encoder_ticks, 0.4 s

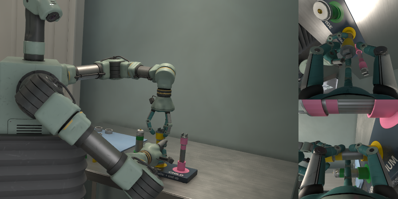R joints 51 19 -89 102 -31 -46 -42, 540 135 100, 71 71 0, -35 35 -86, 26, tips 0 -17 143, 12 3 142, -29 15 147. L joints 97 31 -93 93 -119 109 69, 533 146 167, 1 -1 -100, 74 67 0, 47, tips 0 31 147, 27 -16 146, -27 -16 146. Torso joints 435. Base. Camera 33 -1167 520, 31 94 -16, 95 -30 8
2630,2261,1034,3208,1690,1529,1568,26,0,-17,143,12,3,142,-29,15,147,3156,2399,990,3101,694,3289,2831,47,0,31,147,27,-16,146,-27,-16,146,435,0,0,2048

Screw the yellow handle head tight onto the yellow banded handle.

2629,2260,1034,3208,1690,1530,1569,11,-2,-8,139,0,16,139,7,-9,122,3108,2401,1064,3106,615,3360,3400,41,0,26,147,24,-14,147,-23,-14,147,435,0,0,2048
